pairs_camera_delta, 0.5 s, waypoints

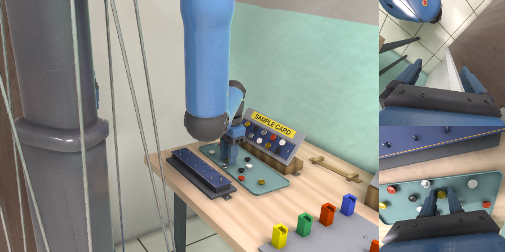R 125 104 1258, -2 92 40, -53 -35 78, 29. L -368 -76 1352, -1 92 40, -90 -19 40, 94. Base. Camera 617, 2 -92 -40

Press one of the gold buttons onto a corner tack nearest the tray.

R: position x=+0 y=-1 z=+0 rotation rx=+0.0 ry=-0.1 rz=-0.1 grip=-29 | L: position x=+0 y=+0 z=+0 | base forward=+0 left=+0 turn_left=+0.0
